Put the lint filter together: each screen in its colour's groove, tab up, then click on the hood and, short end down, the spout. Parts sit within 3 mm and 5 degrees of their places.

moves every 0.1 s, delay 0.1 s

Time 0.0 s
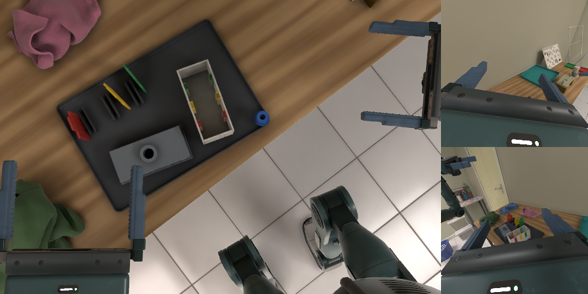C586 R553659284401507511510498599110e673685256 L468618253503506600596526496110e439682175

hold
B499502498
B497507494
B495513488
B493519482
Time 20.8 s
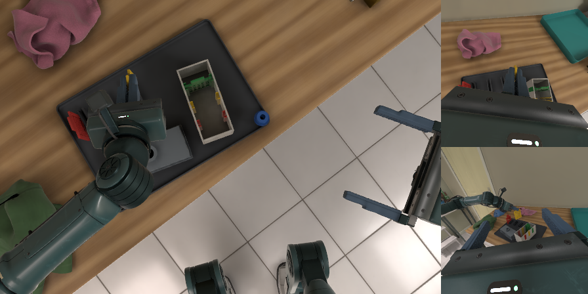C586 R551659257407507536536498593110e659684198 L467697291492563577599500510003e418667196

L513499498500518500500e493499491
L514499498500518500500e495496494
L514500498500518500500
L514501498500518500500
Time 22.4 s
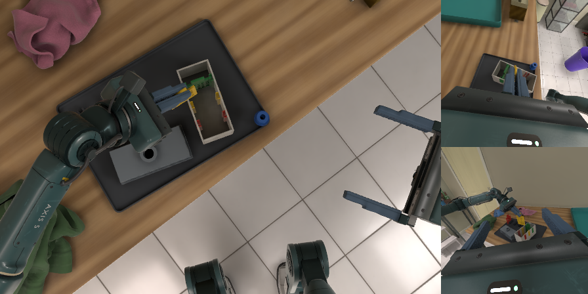C586 R551659257407507536536498593110e659685199 L490696286567563540551501414003e419671196

L508500497500514500500
L506500498500509500500
L503500498500504500500
hold
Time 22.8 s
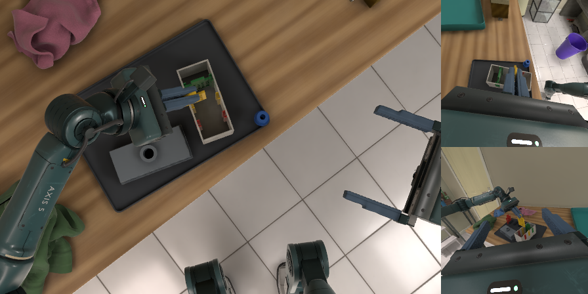C586 R551659257407507536536498593110e659685199 L494697284572563528535501406003e423672201

L500500500
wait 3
L505501502
L510502504
L513504505500500501500
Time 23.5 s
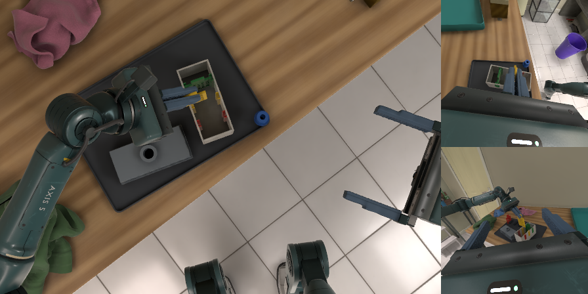C586 R551659257407507536536498593110e659685199 L495697285573563528535501406003e424673201

L512506505
L508508503
L502509501
L500509500
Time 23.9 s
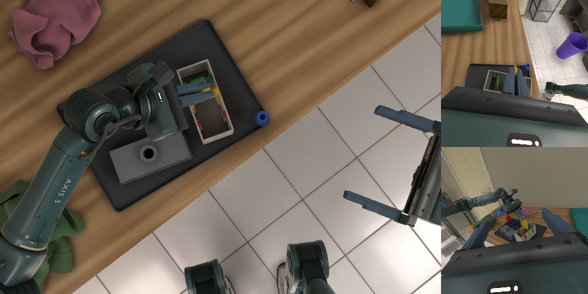C586 R551659257407507536536498593110e659685199 L500699287572564528535501406003e427673204

L500510500
L500514500
L500519500
L500523499
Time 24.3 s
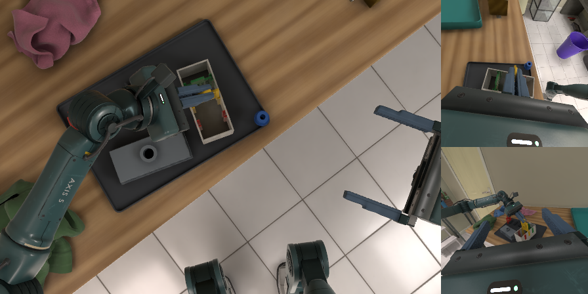C586 R551659257407507536536498593110e659685199 L500704287572564528535501406003e427676204

L500525500
L500522500
L500518500
L500513500
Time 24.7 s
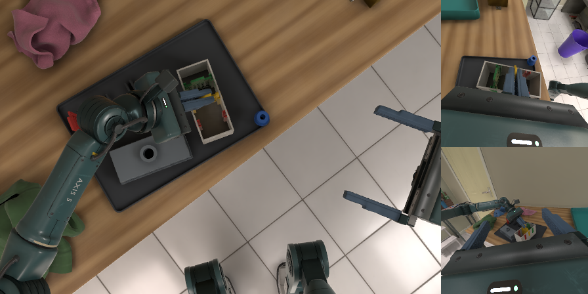C586 R551659257407507536536498593110e659685199 L500714287572564527535501406003e428681203

L500508500500500500515
L500504500
hold
hold
